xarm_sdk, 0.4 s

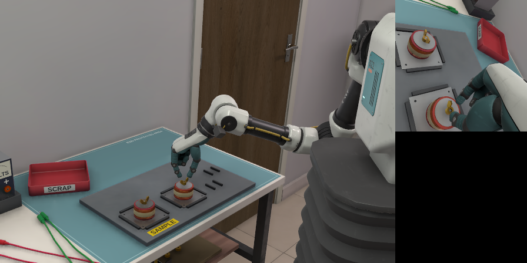R 444 -329 92, -1 -1 -100, 100 8 -1, 4, tips 15 33 124, 15 61 126, 7 44 74, -10 40 66, -22 39 60. Base. Camera 370 887 719, 3 -93 -38, -100 -5 5
arm.set_servo_cartesian([443.5, -329.4, 91.9, -179.7, 0.3, 94.4])
arm.set_gripper_position(40)
arm.move_thumb(14.9, 33.0, 124.2)
arm.move_index(15.4, 61.2, 125.6)
arm.move_middle(6.6, 43.8, 74.3)
arm.move_ring(-9.6, 40.1, 66.2)
arm.move_little(-21.7, 39.2, 59.8)
base.move(0.0, 0.0, 0.0)

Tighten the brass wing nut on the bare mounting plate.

arm.set_servo_cartesian([443.9, -329.6, 93.5, -179.8, -0.6, 141.9])
arm.set_gripper_position(41)
arm.move_thumb(14.8, 32.9, 124.5)
arm.move_index(15.1, 61.1, 125.7)
arm.move_middle(6.5, 44.0, 74.7)
arm.move_ring(-9.7, 40.2, 66.7)
arm.move_little(-21.5, 39.2, 60.2)
base.move(0.0, -0.1, 0.0)
